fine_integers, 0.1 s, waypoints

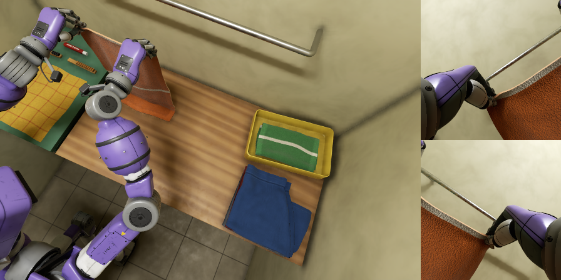R 758 -143 443, 77 0 -64, 64 0 77, 0, tips 16 39 126, 21 50 126, 4 48 126, -13 46 121. L 759 73 444, 77 0 -64, -64 0 -77, 0, tips 14 -36 125, 21 -48 125, 4 -48 126, -13 -47 122. Base. Camera 395 -471 987, 32 8 -94, 39 -92 5
75776,-14344,44347,16977,16987,7963,0,1571,3869,12554,2078,5021,12552,399,4847,12619,-1262,4644,12118,75860,7304,44401,-17022,17003,-7930,0,1364,-3594,12540,2127,-4832,12502,437,-4825,12627,-1268,-4663,12186,0,0,0

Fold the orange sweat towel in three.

76470,-14361,43248,17021,17047,7905,0,2038,8159,10116,1882,2738,11363,524,3492,11835,-1261,4734,12116,76521,7298,43426,-17019,17008,-7935,64,2077,-7904,10154,1787,-2501,11261,517,-3496,11857,-1268,-4658,12187,16,0,0
